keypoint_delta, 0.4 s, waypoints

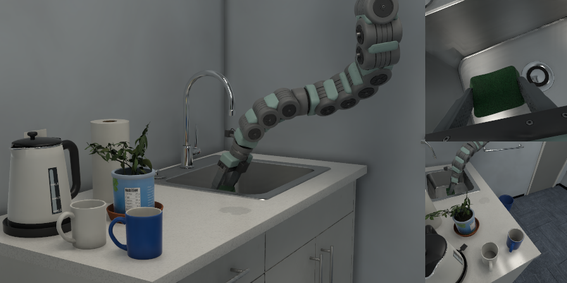R 28 478 1944, -37 87 32, 66 0 75, 75. Base. Camera 1360, 0 16 99, 100 0 0

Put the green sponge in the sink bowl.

R494585503502499503495499497 B500500500
